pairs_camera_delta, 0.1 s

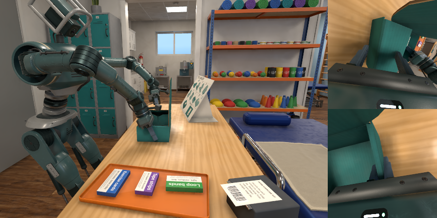R -42 136 924, 42 89 19, -8 25 -97, 9. L -34 12 1154, 17 88 -44, -7 -44 -90, 70. Base. Camera 386, -1 -97 -25

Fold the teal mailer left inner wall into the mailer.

R: position x=+0 y=+3 z=+0 rotation rx=+0.2 ry=-0.1 rz=+0.7 grip=-3 | L: position x=-3 y=+13 z=-25 rotation rx=+6.8 ry=+0.1 rz=-0.4 grip=-4 | base forward=+0 left=+0 turn_left=+0.0
